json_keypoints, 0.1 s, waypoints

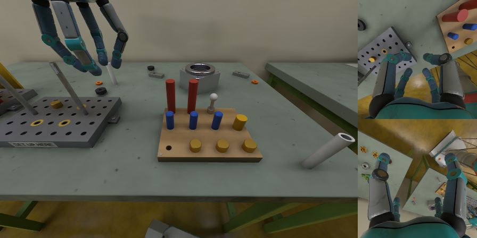R 312 -440 1196, 0 -1 -100, 0 100 -1, 126, tips 0 -73 123, 72 0 123, 0 72 123, -72 0 123. L 320 222 968, 0 0 -100, 53 -85 0, 37, tips 0 25 123, 25 0 123, 0 -25 123, -25 0 123. Base. Camera 157 26 1030, 71 23 -66, 31 -95 0
{"right": {"points": [312.8, -438.3, 1316.0, 312.3, -512.7, 1196.9, 312.5, -366.7, 1195.1], "thumb": [0.0, -72.6, 123.2], "index": [72.4, 0.0, 123.3], "middle": [0.0, 72.4, 123.3], "ring": [-72.4, 0.0, 123.3]}, "left": {"points": [319.2, 222.3, 1087.8, 334.7, 197.9, 967.9, 304.9, 246.0, 967.6], "thumb": [0.0, 24.9, 122.8], "index": [24.7, 0.0, 122.9], "middle": [0.0, -25.1, 123.5], "ring": [-25.0, 0.0, 123.0]}, "base": [0.0, 0.0, 0.000]}

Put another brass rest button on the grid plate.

{"right": {"points": [312.7, -439.6, 1316.5, 312.4, -512.7, 1196.5, 312.6, -366.6, 1196.6]}, "left": {"points": [312.0, 147.1, 1057.8, 330.3, 123.8, 938.1, 295.4, 168.4, 937.5], "thumb": [0.0, 24.4, 122.7], "index": [24.8, 0.0, 122.9], "middle": [0.0, -25.6, 123.5], "ring": [-25.6, 0.0, 122.8]}}
